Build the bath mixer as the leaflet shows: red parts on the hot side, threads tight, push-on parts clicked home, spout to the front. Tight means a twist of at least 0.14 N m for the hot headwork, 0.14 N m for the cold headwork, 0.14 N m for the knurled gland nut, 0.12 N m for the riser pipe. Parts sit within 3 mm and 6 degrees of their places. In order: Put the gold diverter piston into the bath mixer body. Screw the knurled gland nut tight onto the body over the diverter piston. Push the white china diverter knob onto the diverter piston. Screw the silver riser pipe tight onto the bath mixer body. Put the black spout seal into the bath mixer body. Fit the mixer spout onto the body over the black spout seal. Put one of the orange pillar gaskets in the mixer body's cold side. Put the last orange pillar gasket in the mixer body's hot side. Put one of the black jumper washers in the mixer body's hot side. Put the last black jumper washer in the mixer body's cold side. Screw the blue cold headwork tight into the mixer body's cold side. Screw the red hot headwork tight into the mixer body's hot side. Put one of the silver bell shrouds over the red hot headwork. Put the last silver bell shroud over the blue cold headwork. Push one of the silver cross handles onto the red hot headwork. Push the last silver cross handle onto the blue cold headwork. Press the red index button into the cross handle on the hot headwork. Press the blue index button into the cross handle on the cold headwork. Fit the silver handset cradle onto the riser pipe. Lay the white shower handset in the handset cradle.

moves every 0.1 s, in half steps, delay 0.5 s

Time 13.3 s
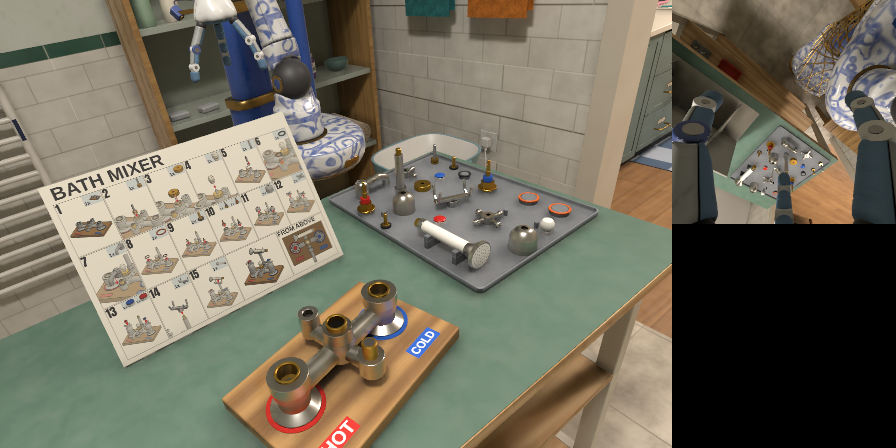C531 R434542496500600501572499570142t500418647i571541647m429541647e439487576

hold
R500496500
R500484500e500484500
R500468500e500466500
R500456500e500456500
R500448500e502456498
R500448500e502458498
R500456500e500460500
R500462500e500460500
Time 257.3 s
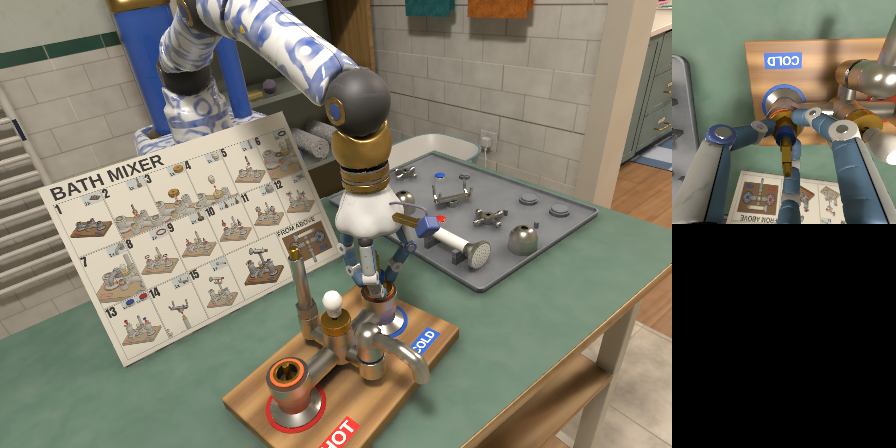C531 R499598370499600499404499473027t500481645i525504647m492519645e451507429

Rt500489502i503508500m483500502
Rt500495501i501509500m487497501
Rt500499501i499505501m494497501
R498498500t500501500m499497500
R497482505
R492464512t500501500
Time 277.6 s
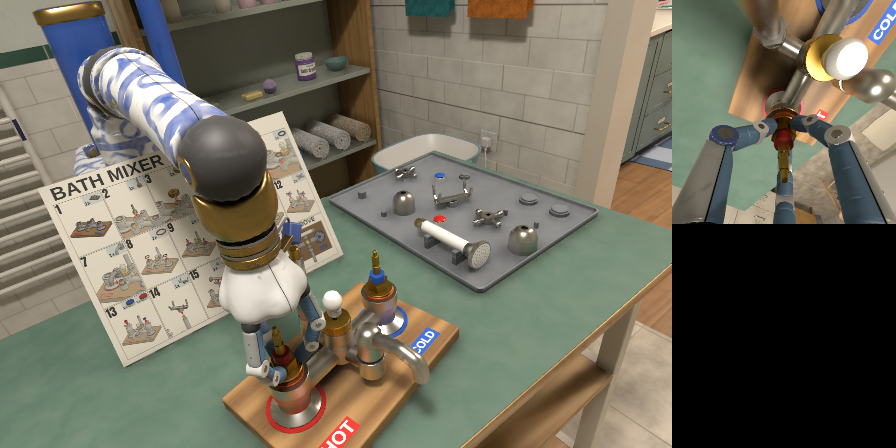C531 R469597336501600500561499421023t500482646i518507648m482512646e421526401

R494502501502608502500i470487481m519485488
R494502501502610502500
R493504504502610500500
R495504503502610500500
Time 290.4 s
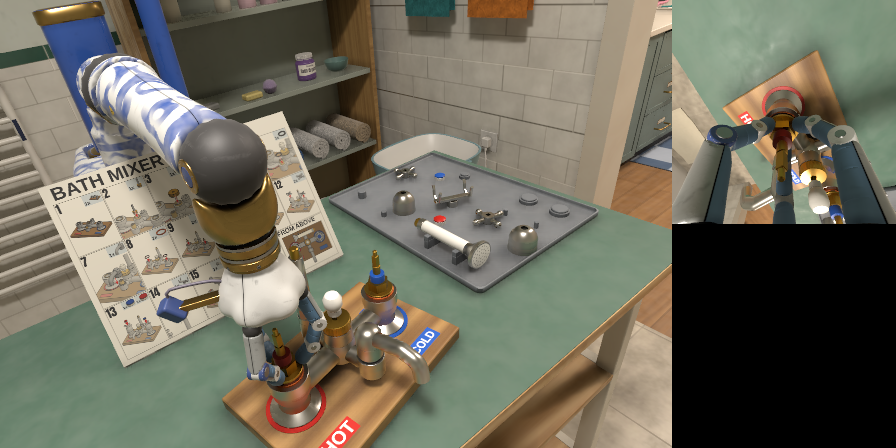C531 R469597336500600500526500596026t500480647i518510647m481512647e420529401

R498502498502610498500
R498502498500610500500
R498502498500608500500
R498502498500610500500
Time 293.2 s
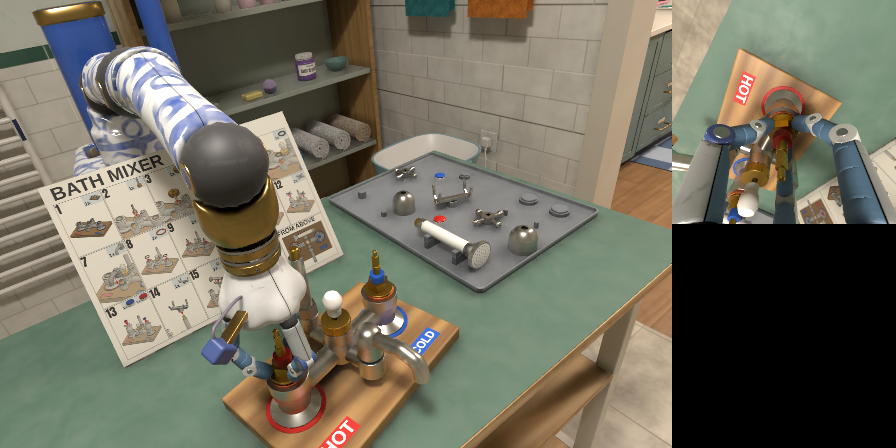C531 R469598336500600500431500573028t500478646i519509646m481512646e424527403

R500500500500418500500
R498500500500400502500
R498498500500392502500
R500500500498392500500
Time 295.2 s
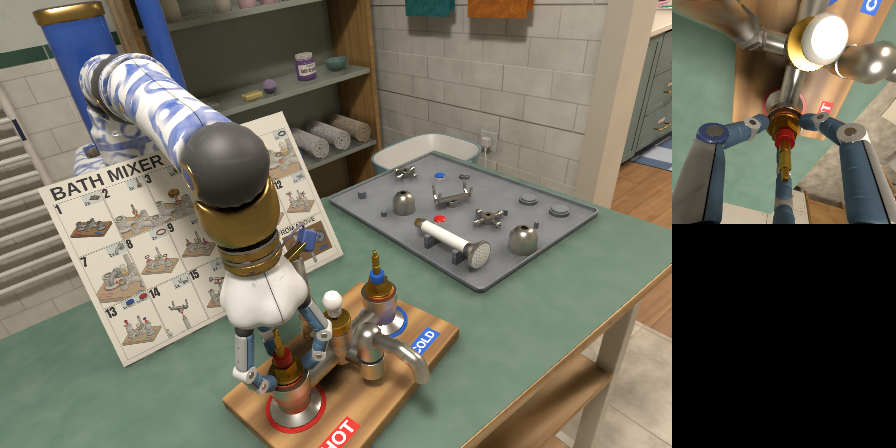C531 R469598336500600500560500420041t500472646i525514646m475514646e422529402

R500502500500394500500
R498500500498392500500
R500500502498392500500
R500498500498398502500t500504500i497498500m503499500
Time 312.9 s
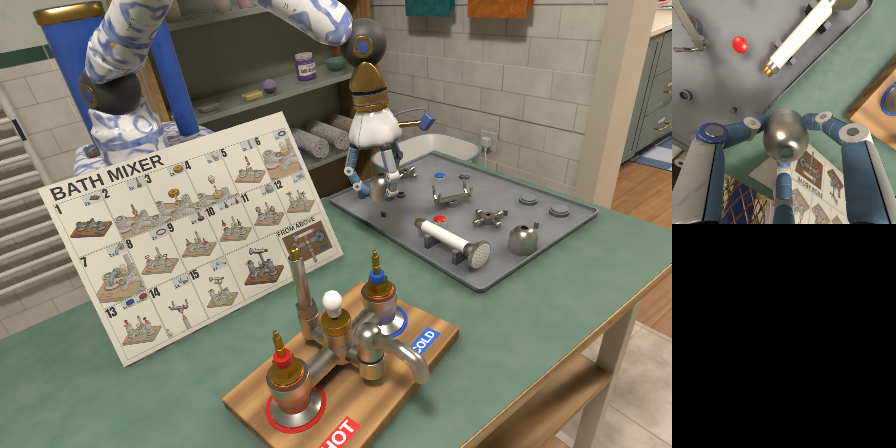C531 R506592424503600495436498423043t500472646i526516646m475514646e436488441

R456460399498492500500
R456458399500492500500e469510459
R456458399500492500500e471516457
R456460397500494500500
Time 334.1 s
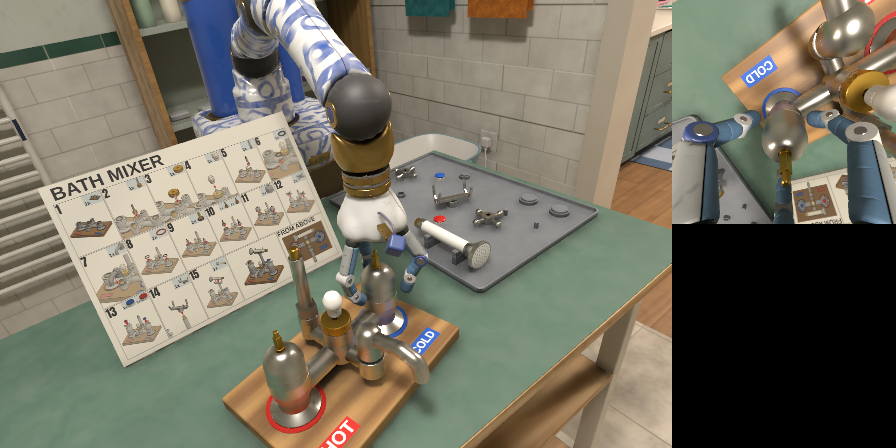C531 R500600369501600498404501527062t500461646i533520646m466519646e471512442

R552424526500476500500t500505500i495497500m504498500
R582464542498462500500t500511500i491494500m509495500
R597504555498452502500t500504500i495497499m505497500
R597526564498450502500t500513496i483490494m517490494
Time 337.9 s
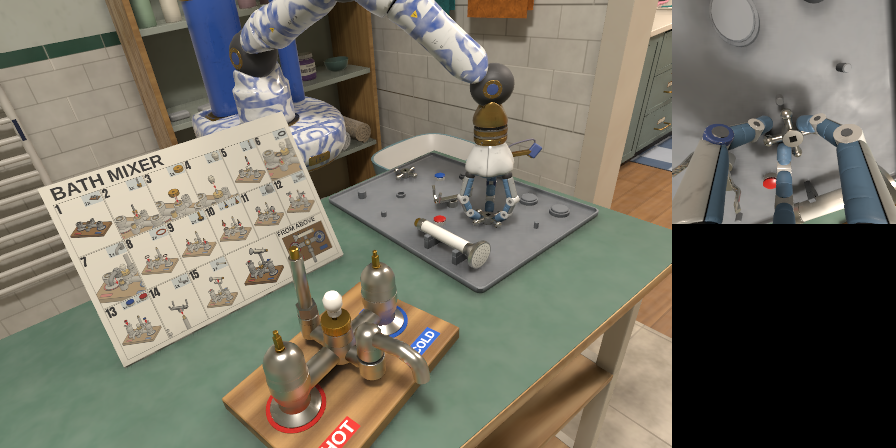C531 R560619438500600493461493408032t500477647i521512646m479512646e502505467

Rt500505500
Rt500505500
Rt500505500
Rt500505500
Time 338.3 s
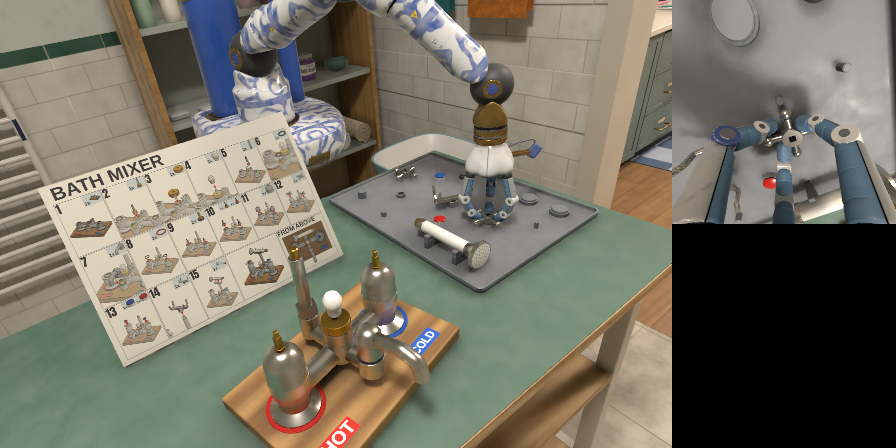C531 R560619438500600493461493408025t500484647i521511647m481511647e502505467

Rt500505500
Rt500503498i495498498m504498498
Rt500505496i490495496m509495496
Rt500510494i484491493m515492493
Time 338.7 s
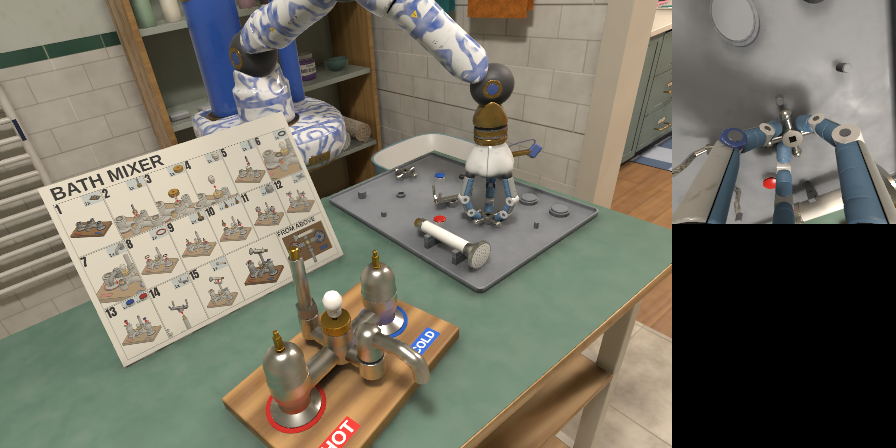C531 R560619438500600493461493408022t500490647i521512647m480511647e502505467

Ri486492494
hold
hold
hold
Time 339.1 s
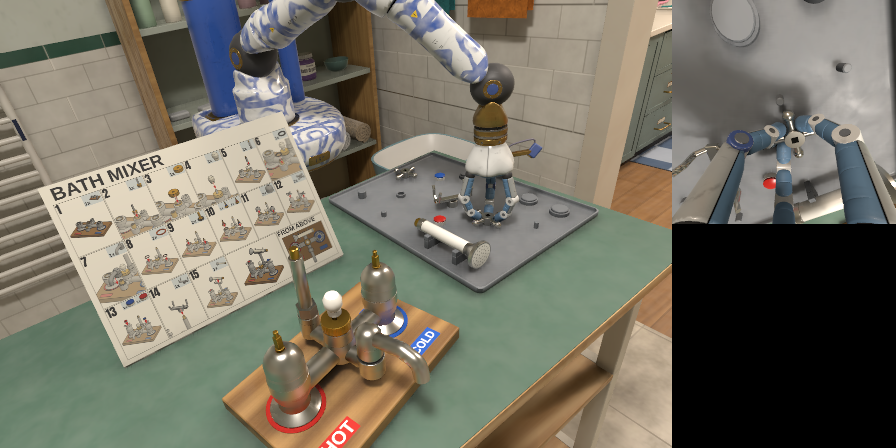C531 R560619438500600493461494408018t500494646i520511646m481511646e502505467

hold
hold
hold
hold
hold
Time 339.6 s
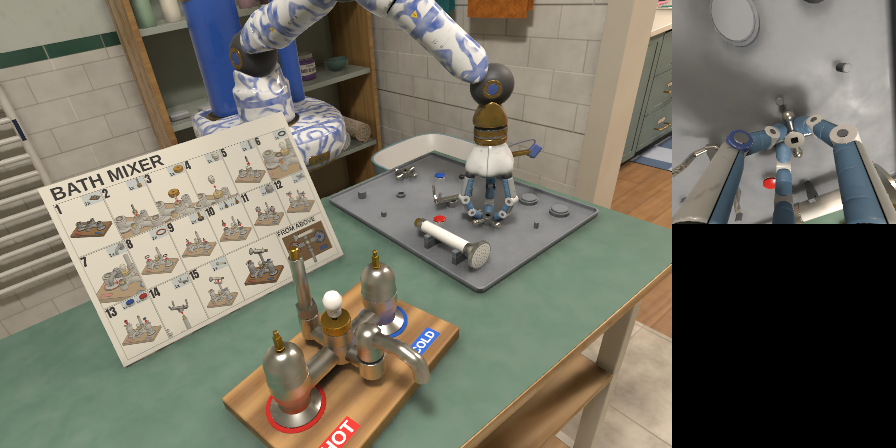C531 R560619438500600493461493408014t500495645i518510646m483509645e502505467

hold
R500496500
R500484500
R500470500
R500464500
R498468500
R498480500
R500492500t500507496i487492493
hold
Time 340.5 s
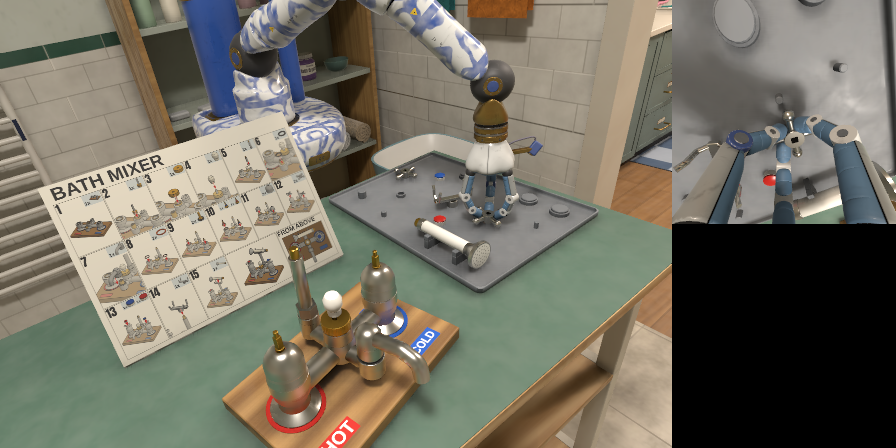C531 R560617438500600493461493408014t500495645i518510646m483509645e502504467

hold
R481480488502500500500
R462460473504500499500
R440442459506500501500
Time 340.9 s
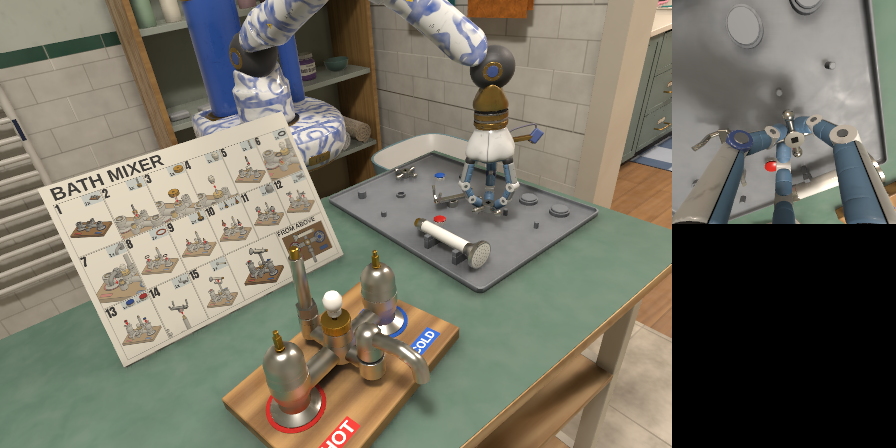C531 R560612438500600493461494408014t500495645i518510646m483509645e500501468

R431438453508500500500e435464473
R442458459508500500500
R461484471506500501500
R481498488
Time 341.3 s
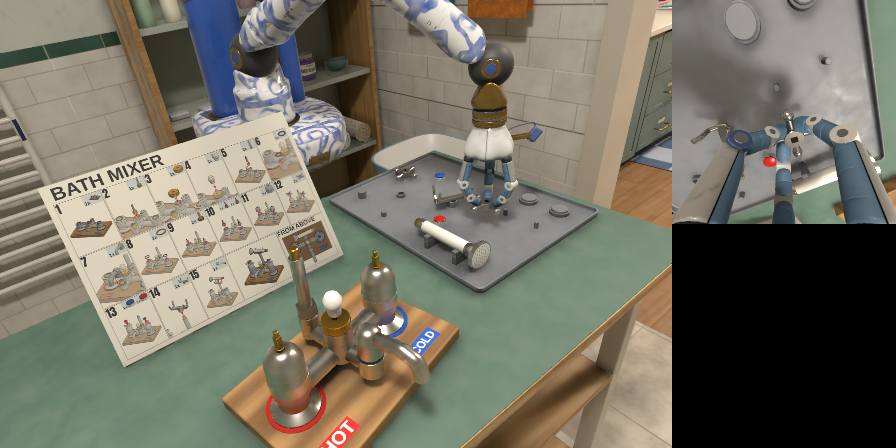C531 R558609436500600494461494408014t500495645i518509646m483509645e499499467

R493500495
hold
Ri487492493m512493494
hold
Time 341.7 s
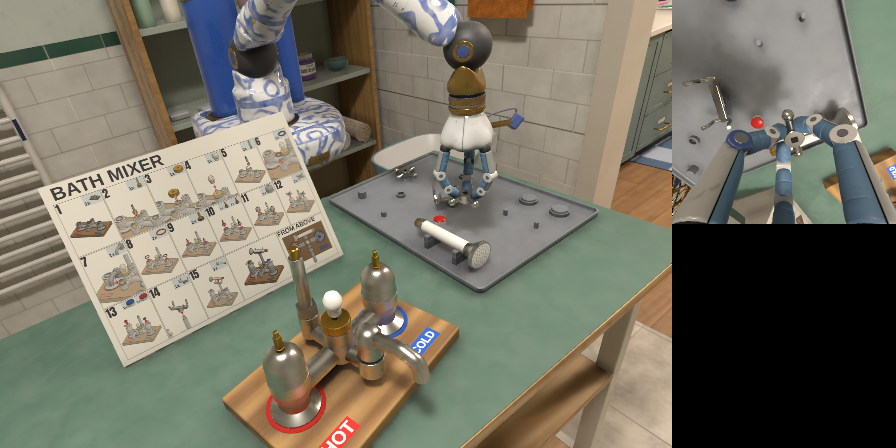C531 R545599428501600499461499408014t500495645i518509646m483509645e487492463

B500495500
B500486500
B500476501
B500467501
B500458501
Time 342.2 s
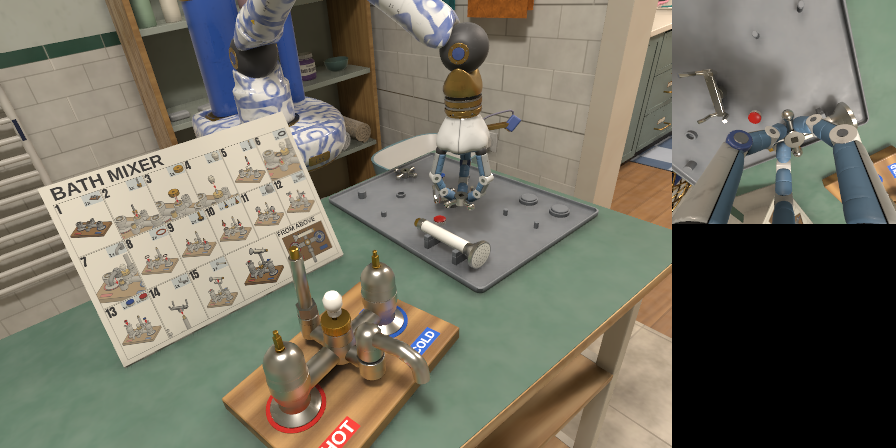C531 R544599427500600500461500408014t500495645i518509646m483509645e485492462

B500451501
B499447501
B499443501
B500442501
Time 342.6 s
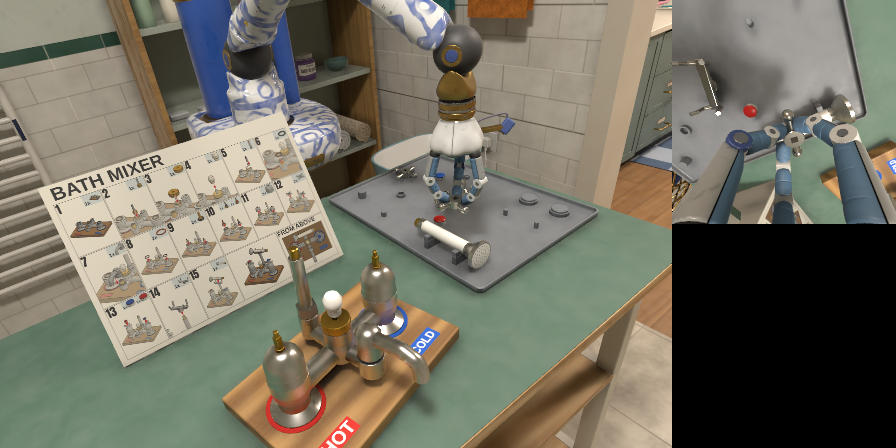C531 R539599424500600500462500408014t500495645i518509646m483509645e480492458

B500443501
B500446501
B500451501
B500457501
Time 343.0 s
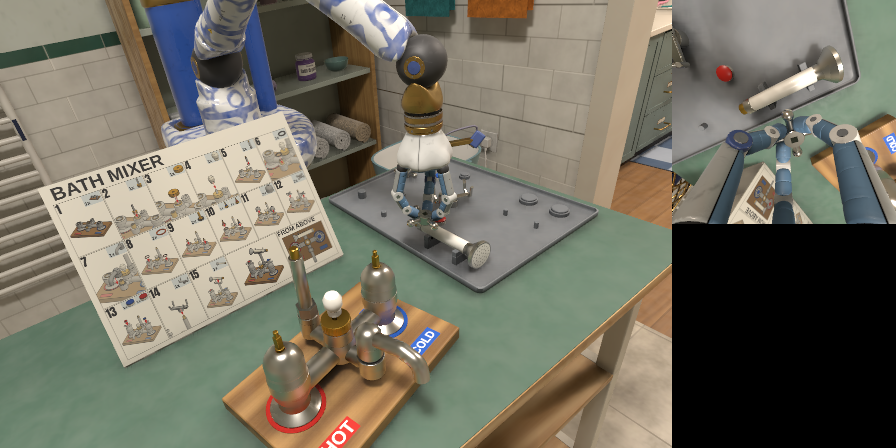C531 R523599413500600500462500408014t500495645i518509646m483509645e464492447

B500464501
B500473500
B500483500
hold
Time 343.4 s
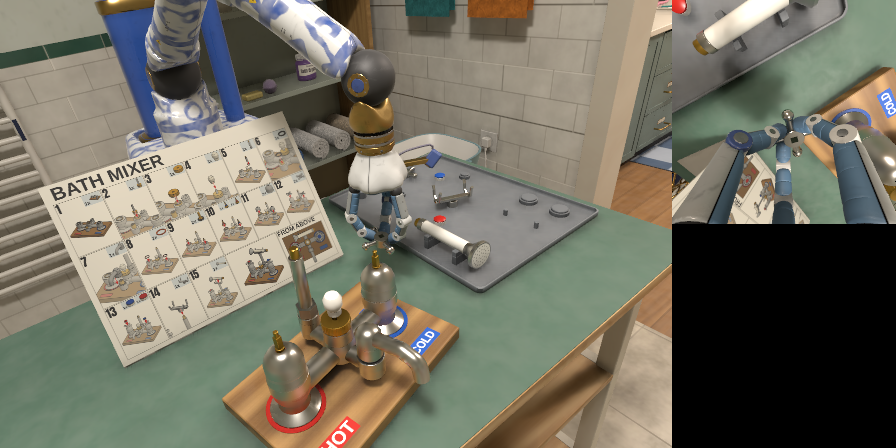C531 R502599399500600500462500407014t500495645i518509646m483509645e444492434

hold
R500494502
R500474500
R500448498
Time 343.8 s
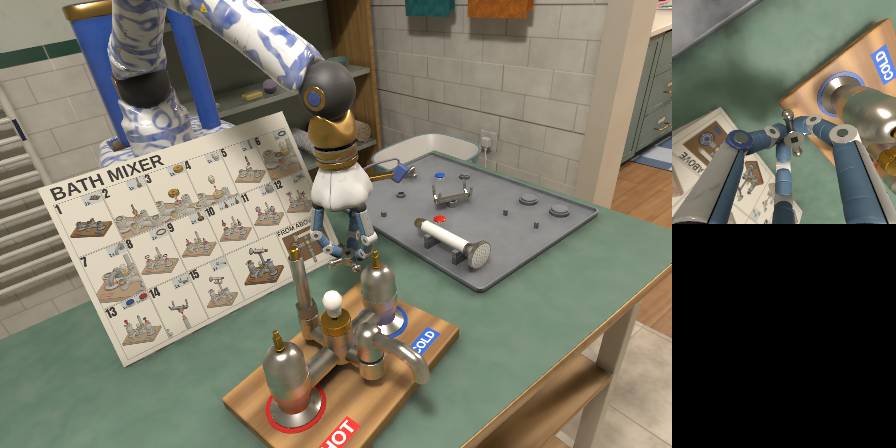C531 R490599390500600500462500407014t500495645i518509646m483509645e431492425

R501422494500498500500
R505408483500496500500i487491493m512492495
R509416457498492500500
R515436434496486499500
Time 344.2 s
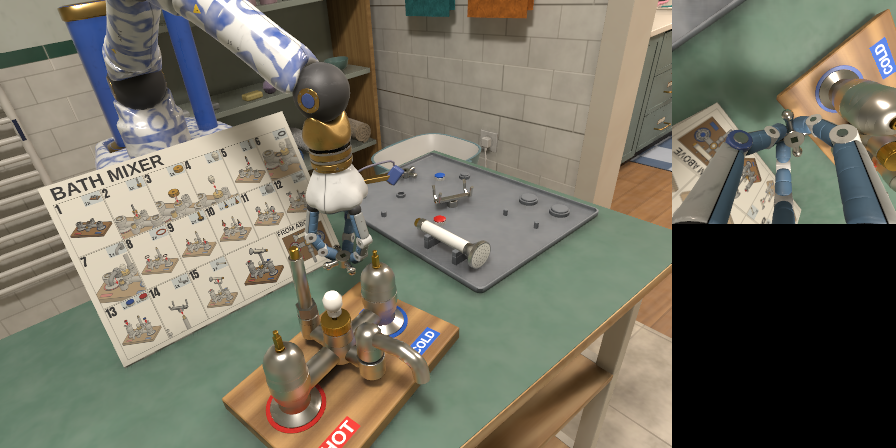C531 R488599390500600500462500407014t500495645i518509646m483509645e429492424

R508462412494482499500
R494484401494478499500
R471496400491476498500
R456496407491474498500
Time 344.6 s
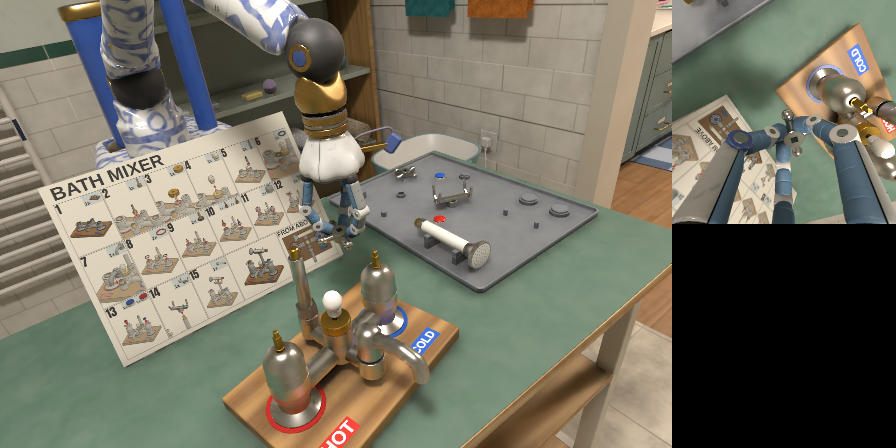C531 R489583388500600500464500407014t500495646i518509646m483509645e426486427

R441494412491474498500e466520466
R435498415490476500500e461516467
R432502420490478500500
R438506429492478500500
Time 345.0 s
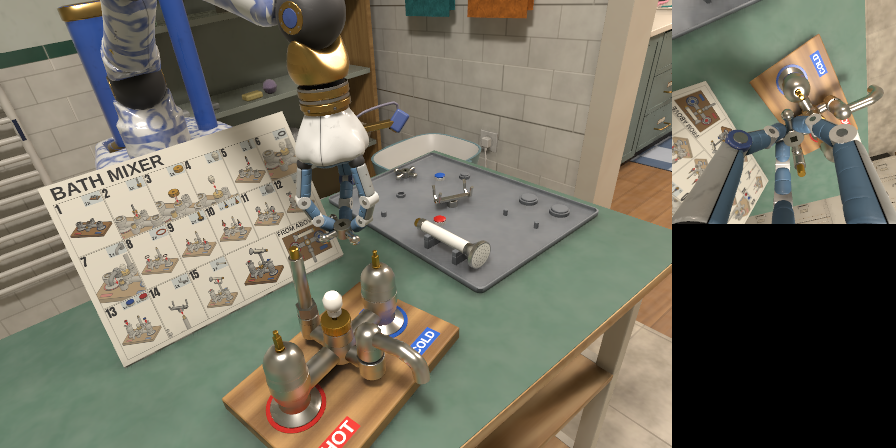C531 R490574370501600496476497403014t500494646i518508646m483508646e427493422

R457520450494484499500
R479530476
R494520493498498500500
hold
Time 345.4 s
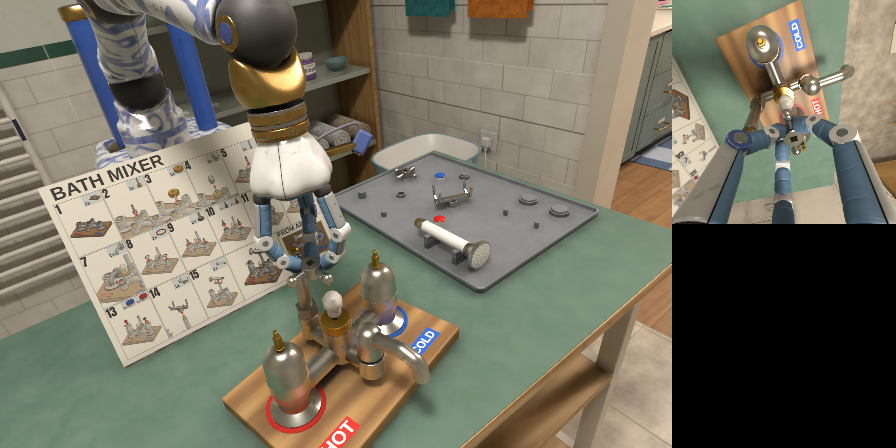C531 R478574350504600491495491401014t500494646i518508646m483508646e421498414

hold
hold
R500504500495500505500
R500508498489500508500
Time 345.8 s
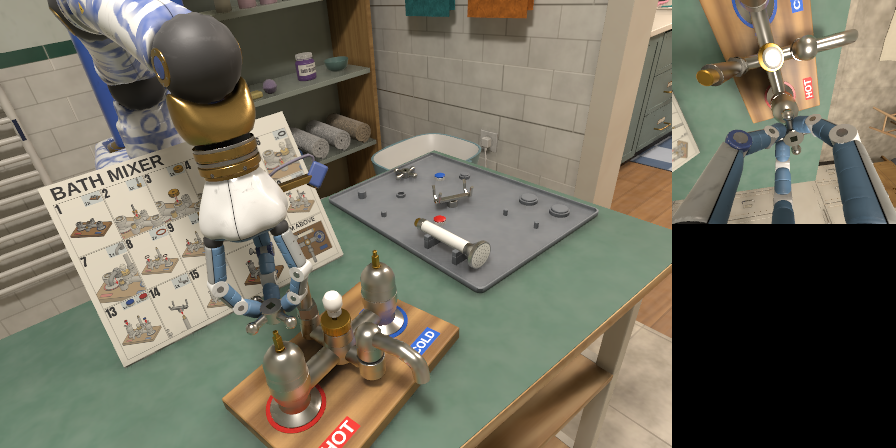C531 R469578339506599488506488401014t500494646i518508646m483508646e416501410

R500508500
R498508500
R500510498498502500500t500507496m512493493
R500512500
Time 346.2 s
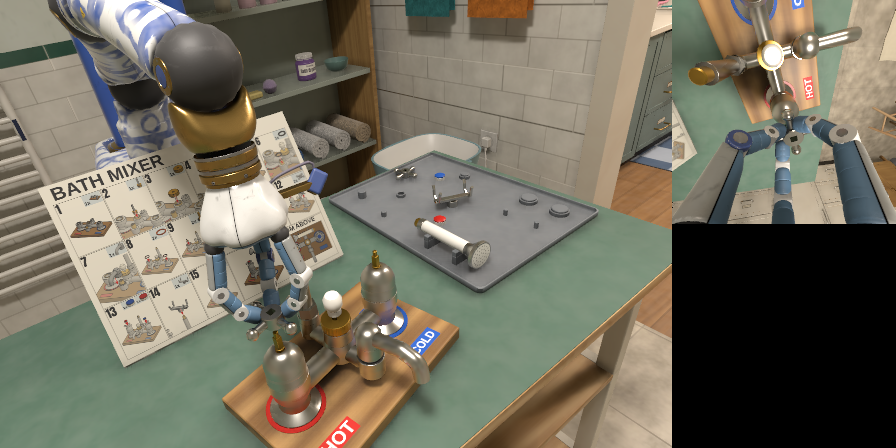C531 R469579339505599487507487401014t500494646i518508646m483508646e416502410

R500516502
R500518500
R500520500
R500518502
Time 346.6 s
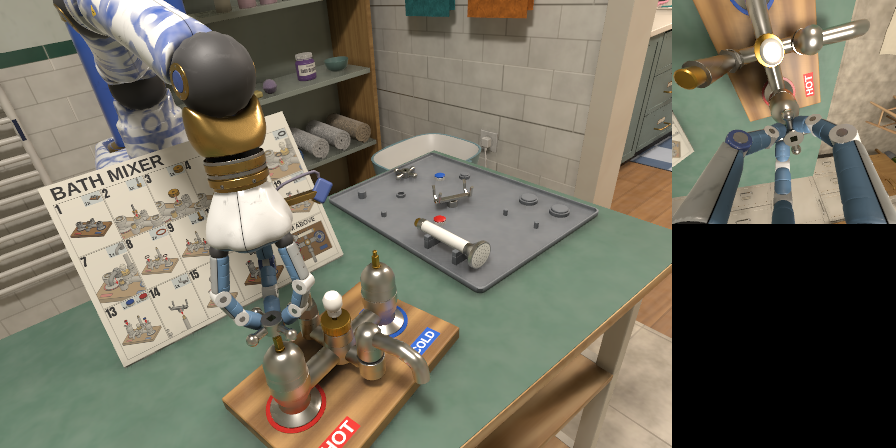C531 R468581339502599483507483402014t500494646i518508646m483508646e417501411

R500514500
R500508500
hold
hold
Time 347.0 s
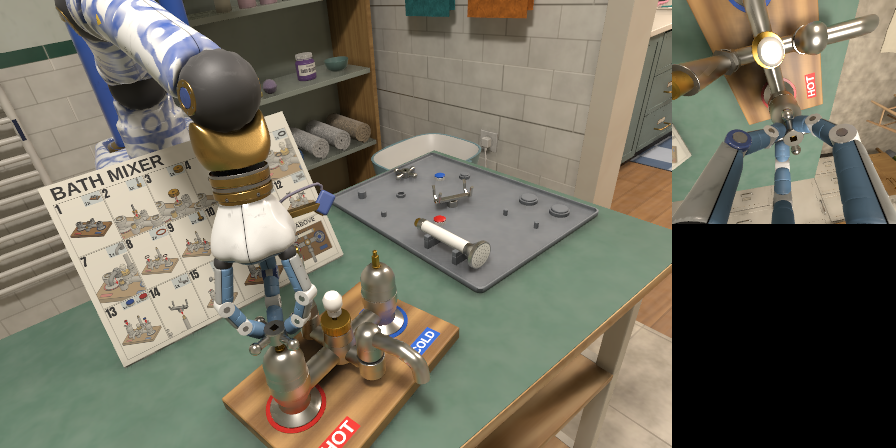C531 R469585339501598482507482402014t500494646i519508646m483507646e418502411

Rt500504498i493496497m506497497
Rt500499500i499500500m500499500
Ri501500500m499500500
Rt500498500i501501500m499501500
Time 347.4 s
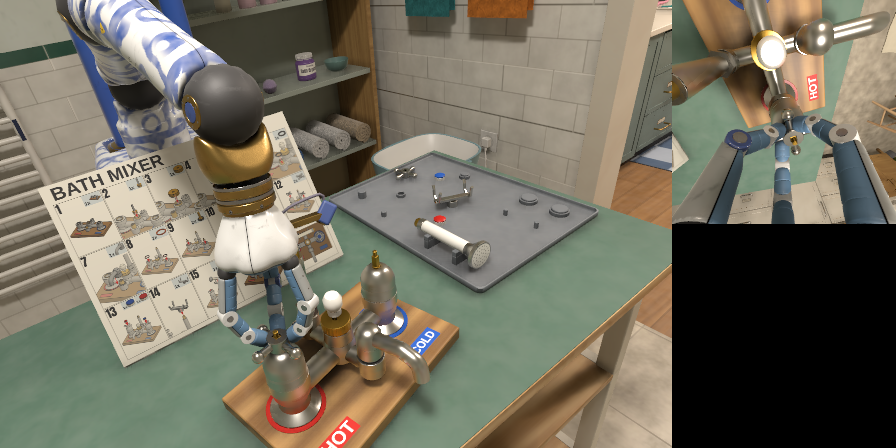C531 R469588339501598482507482402014t500494646i519508646m483507646e418503410

R500502500t500498500i502501500m498501500
Rt500497500i502501500m498501500
R500500500t500487500i508505500m492506500
Rt500480500i512508500m488509500
Rt500481500i510508500m490508500
Ri505505500m495504500
Ri500501500m500501500
Ri497499500m503499500
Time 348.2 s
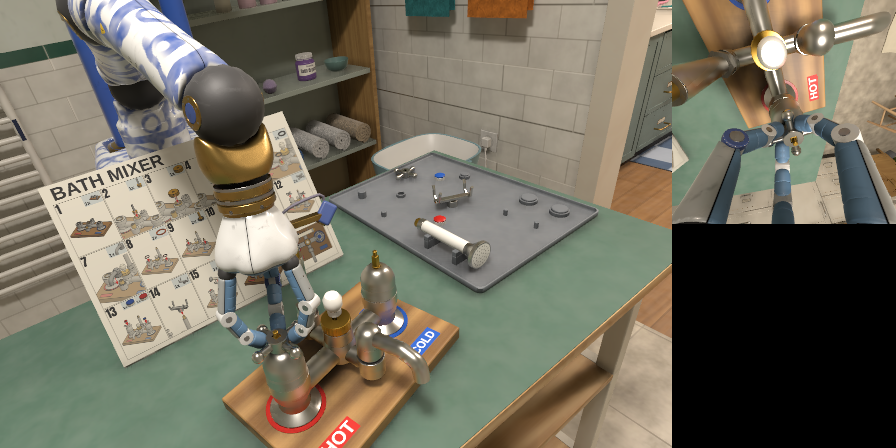C531 R469588339501598482507482402020t500491646i521510646m481509646e418503410

Ri496498500
hold
hold
hold
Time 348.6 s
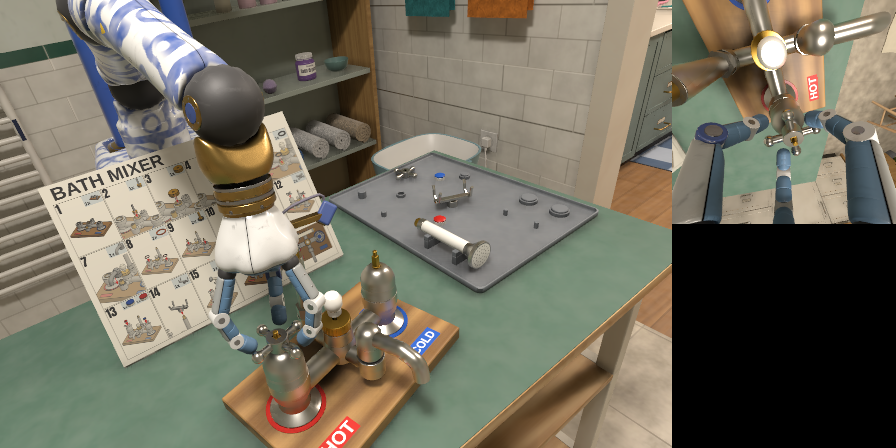C531 R469588339501598482507482402051t500470646i531517646m470517646e418503410

R500484500
R500458500
R501428506500498500500
R505404515502496502500t500505499i493496498m507496498
R514404538502490502500t500501500i499499500m501499500
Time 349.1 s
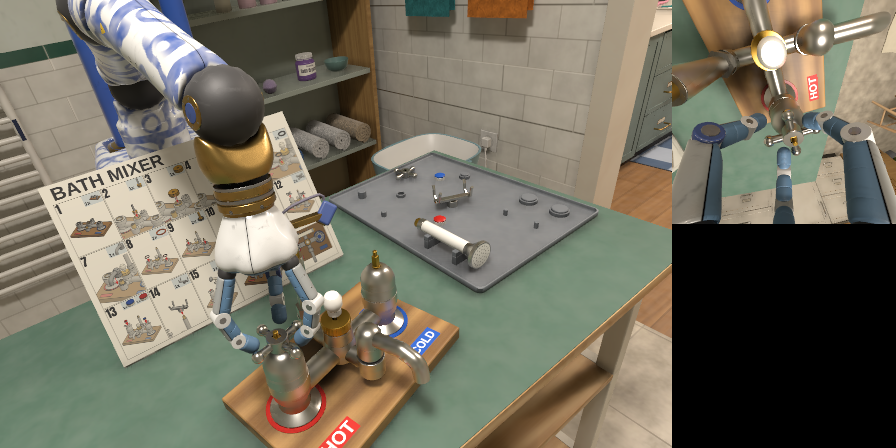C531 R469588339501598482507482402047t500469646i528516646m473516646e418503410

R525424572503480504500t500504499i494497498m505497498
R532462595503474505500t500511497i487492495m513493495e490444541
R537500607503472505500t500501500i498499500m502499500e494454538
R539524610505472505500t500497502i504503503m496503503e499464535
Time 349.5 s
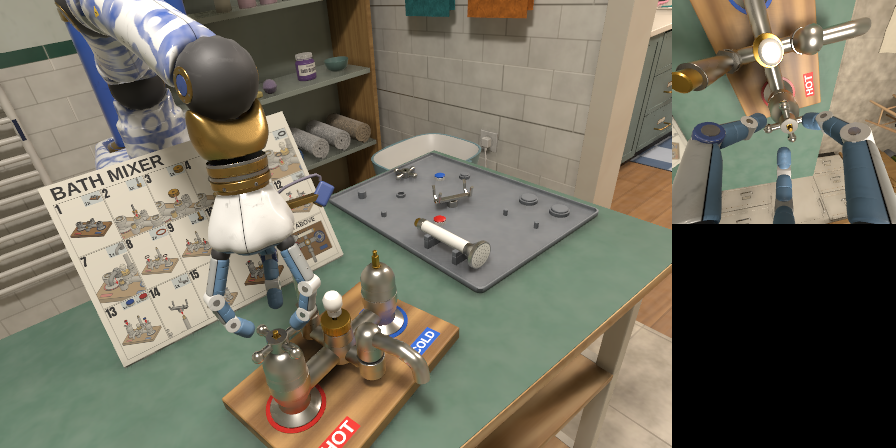C531 R469579339501598482507482402047t500469646i527516646m473516646e418500412

R539532610505472505500i508505504
R540534612505470505500
R538534613505470505500i502501500m498501500
R537534611505470503500t500499500
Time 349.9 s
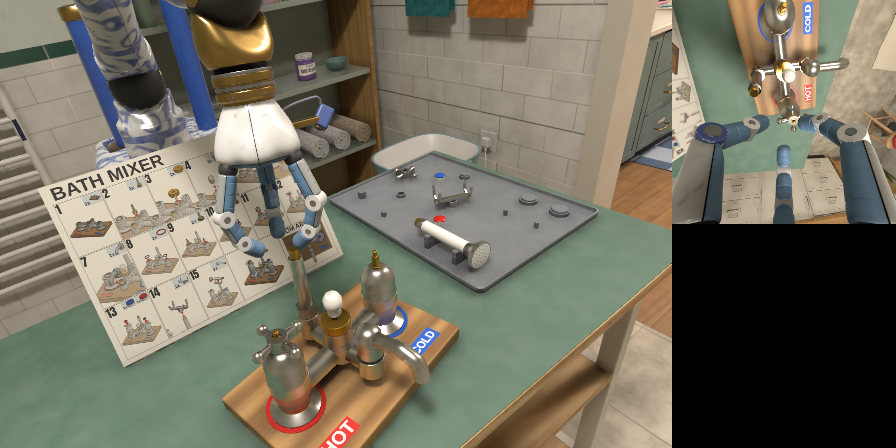C531 R474564353502599483520483403033t500474645i521512644m479512644e416488420

R538536613505472503500
R537534611505472505500
R539534610505470505500e528504515
R540534612505470503500e529506512
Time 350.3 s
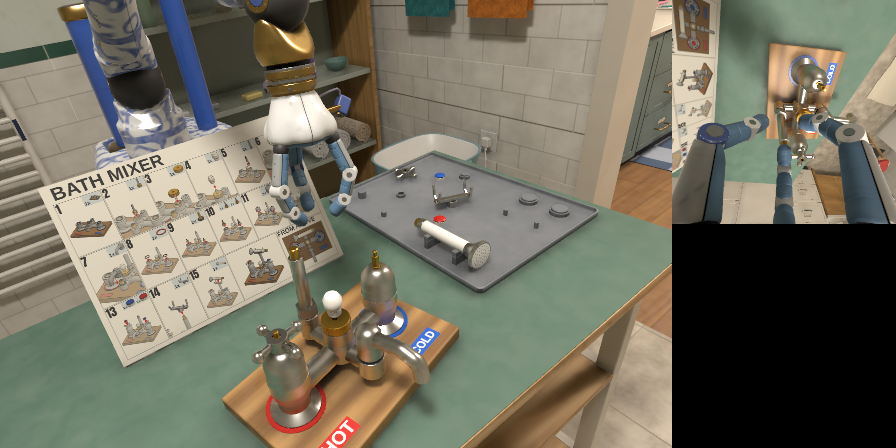C531 R482570377501599486541487410040t500472647i524514647m476514647e417481427

R537534611504470501500
R537534611505470503500
R537534609505472503500
R537534611504472501500
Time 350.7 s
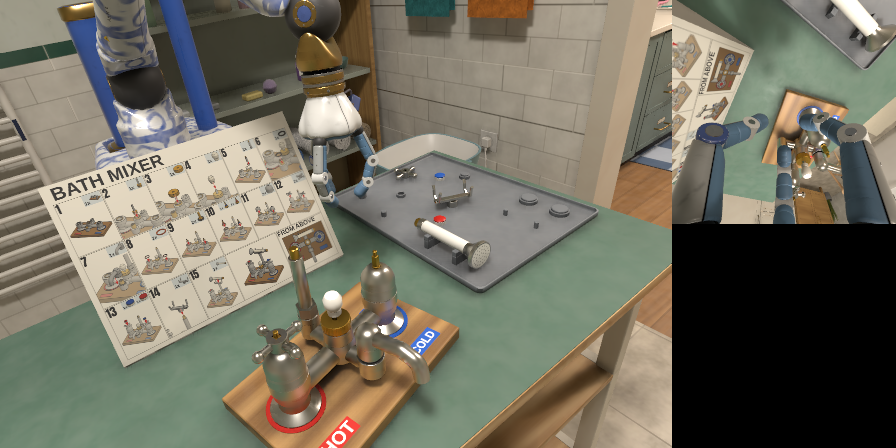C531 R490578401501599489560491421042t500471647i525514646m475515646e422478433

R537534611504470501500
R537534611504470501500
R539534610504470501500e552534524
R539534610504472501500e552538526
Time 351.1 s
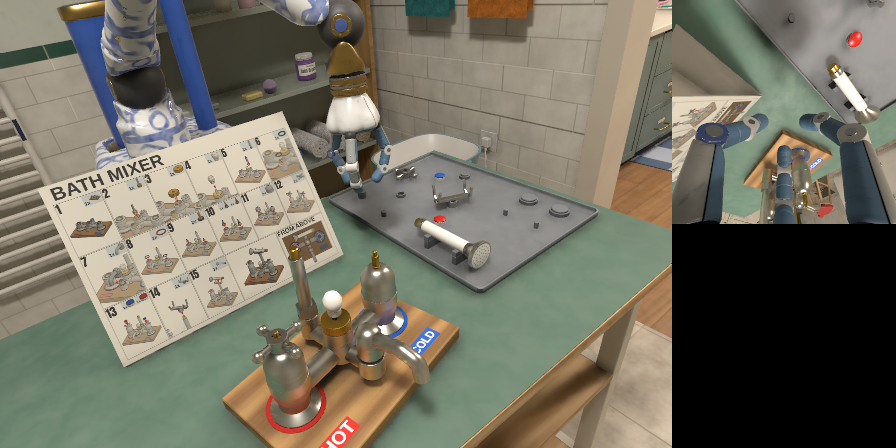C531 R499585425500600491577494436042t500471647i525514646m475515646e430480437

R537534609504472501500e552540532
R537534611504470501500
R537534611504470499500
R537536607504472499500
